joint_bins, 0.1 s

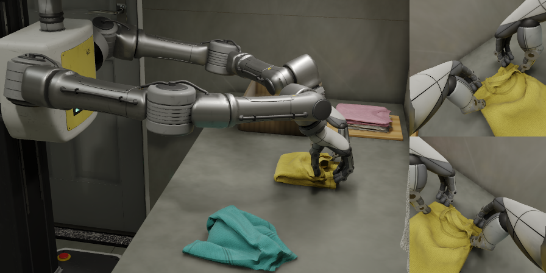R joints 84 35 -78 53 -94 52 -148, 804 -54 40, -11 16 -98, 98 15 -9, 31, tips 15 27 134, 25 74 135, 6 74 135, -11 74 132. L joints 71 35 -61 80 58 -67 54, 795 67 41, -12 -15 -98, -98 16 9, 31, tips 15 -27 134, 25 -74 135, 7 -74 135, -11 -74 131. Torso joints 545. Base. Camera 794 -1502 726, -19 90 -38, 98 21 0

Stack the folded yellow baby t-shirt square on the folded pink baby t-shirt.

128 129 126 132 123 124 133 75 128 128 128 128 127 128 128 128 128 128 128 128 127 129 127 130 124 132 131 75 128 128 128 128 128 128 128 128 128 128 128 128 128 128 128 128
